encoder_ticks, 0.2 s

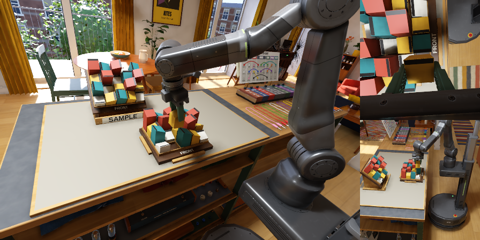R joints -54 32 80 -9 80 146, 412 315 192, 1 -26 -97, -100 -2 0, 43. Torso joints 488. Base. Camera -74 625 515, 71 -48 -51, -48 -87 14
1434,2413,2956,1943,2959,3705,43,488,0,0,2048

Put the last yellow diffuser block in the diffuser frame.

1425,2418,2968,1945,2944,3719,33,488,0,0,2048
